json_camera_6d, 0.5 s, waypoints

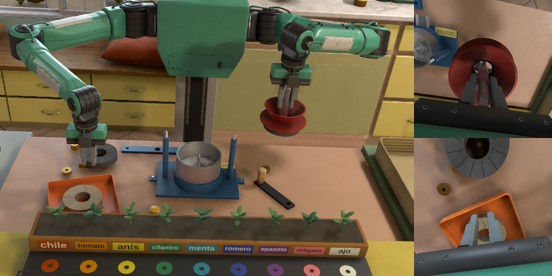R -356 68 1500, -7 83 55, 100 4 6, 17. L 233 -103 1474, -6 82 56, 100 4 5, 22. Base. Camera 1791, 6 -83 -56
{"right": {"position": [-0.356, 0.068, 1.500], "rotation": [-0.030, -0.553, 0.833, 0.997, 0.039, 0.061], "gripper": 0.017}, "left": {"position": [0.233, -0.103, 1.474], "rotation": [-0.024, -0.566, 0.824, 0.998, 0.037, 0.054], "gripper": 0.022}, "base": [0.000, 0.000, 0.000]}

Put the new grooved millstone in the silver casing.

{"right": {"position": [-0.348, 0.015, 1.594], "rotation": [-0.029, -0.558, 0.829, 0.997, 0.038, 0.060], "gripper": 0.017}, "left": {"position": [0.233, -0.105, 1.473], "rotation": [-0.024, -0.565, 0.825, 0.998, 0.038, 0.055], "gripper": 0.000}, "base": [0.000, 0.000, 0.000]}
